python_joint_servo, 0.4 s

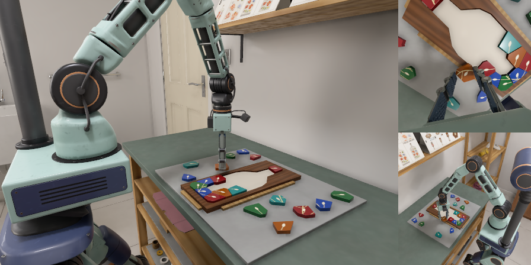R joints 0 38 15 113 -17 31 61, 472 94 69, 0 1 -100, -56 -83 -1, 50. Torso joints 346. Base. Camera -7 -606 419, 46 84 -27, 87 -49 -3
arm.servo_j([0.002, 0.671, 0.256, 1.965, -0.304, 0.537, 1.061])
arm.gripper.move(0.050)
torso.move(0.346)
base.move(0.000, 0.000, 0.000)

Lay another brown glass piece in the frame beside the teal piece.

arm.servo_j([0.008, 0.598, 0.096, 2.089, -0.127, 0.461, 1.480])
arm.gripper.move(0.044)
